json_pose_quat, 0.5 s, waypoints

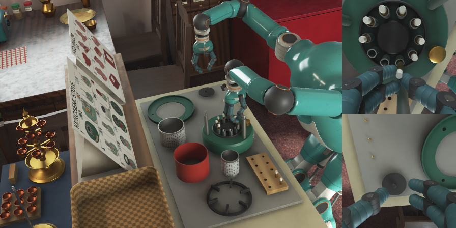R 437 -377 200, 0 -1 -100, 100 -7 1, 25, tips 0 -22 146, 12 20 147, -12 20 147. L 421 -28 153, -1 0 -100, -96 -27 1, 0, tips 0 9 145, 12 -10 147, -12 -6 146. Base. Camera 929 1283 1245, -15 -79 -60, -96 26 -11
{"right": {"position": [0.437, -0.377, 0.200], "rotation": [0.004, 0.731, 0.683, -0.001], "gripper": 0.025, "thumb": [0.000, -0.022, 0.146], "index": [0.012, 0.020, 0.147], "middle": [-0.012, 0.020, 0.147]}, "left": {"position": [0.421, -0.028, 0.153], "rotation": [0.002, 0.796, -0.605, -0.004], "gripper": 0.000, "thumb": [0.000, 0.009, 0.145], "index": [0.012, -0.010, 0.147], "middle": [-0.012, -0.006, 0.146]}, "base": [0.000, 0.000, 0.000]}

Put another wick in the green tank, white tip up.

{"right": {"position": [0.437, -0.377, 0.201], "rotation": [0.004, 0.736, 0.677, 0.000]}, "left": {"position": [0.420, -0.026, 0.130], "rotation": [0.002, 0.797, -0.604, -0.004], "thumb": [0.000, 0.005, 0.144], "index": [0.012, -0.005, 0.146]}}
